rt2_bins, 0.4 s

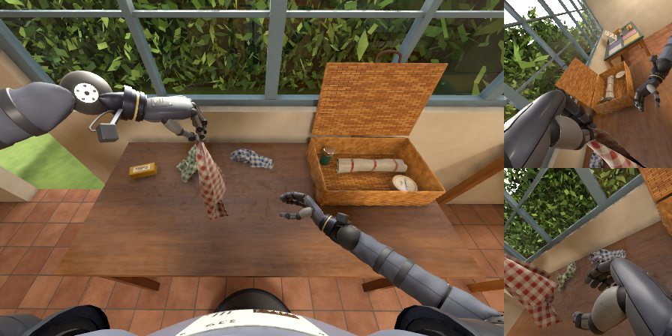R 435 -110 192, 9 96 -26, 100 -10 0, 49, tips 15 15 124, 21 79 125, 4 79 125, -12 80 121, -27 82 109. L 486 133 468, 13 -32 -94, -34 87 -34, 0, tips 13 -40 125, 20 -50 125, 4 -49 126, -13 -47 122, -28 -49 109. Base. Head 0 52. Camera 125 0 803, 62 0 -79, 0 -100 0

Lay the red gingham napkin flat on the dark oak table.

0 127 129 129 128 128 128 153 128 136 127 128 124 128 128 126 128 128 123 128 128 124 128 126 127 129 128 128 116 255 128 128 128 128 128 128 128 128 128 128 128 128 128 128 128 128 128 128 128 128
